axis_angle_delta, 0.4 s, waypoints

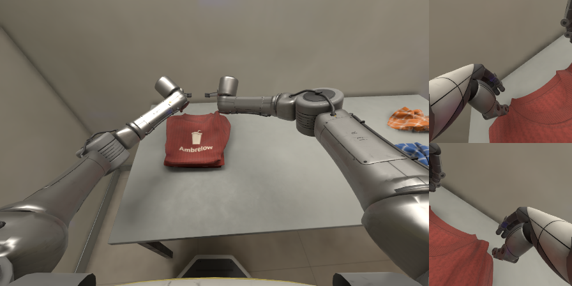R 866 -36 917, 15 0 -99, 99 2 15, 33, tips 15 26 134, 25 75 135, 6 75 135, -11 75 132. L 868 179 907, 12 0 -99, -99 -2 -12, 32, tips 15 -27 134, 25 -75 135, 6 -75 135, -11 -76 132. Base. Head 0 49. Camera 136 0 1443, 66 0 -75, 0 -100 0

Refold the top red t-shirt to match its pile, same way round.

right position: 0.0 1.7 -1.9; rotation: 0.04 -0.14 0.99 24.7; gripper: 3.6; thumb: 0.0 -0.2 0.0; index: 0.0 0.2 0.0; middle: 0.0 0.2 0.0; ring: 0.0 0.2 0.0
left position: 2.0 -0.1 -2.9; rotation: -0.07 0.99 -0.15 0.8; gripper: 3.2; thumb: 0.0 0.0 0.0; middle: 0.0 0.0 -0.1
base: 0.0 0.0 0.0
head: 0.1 0.0
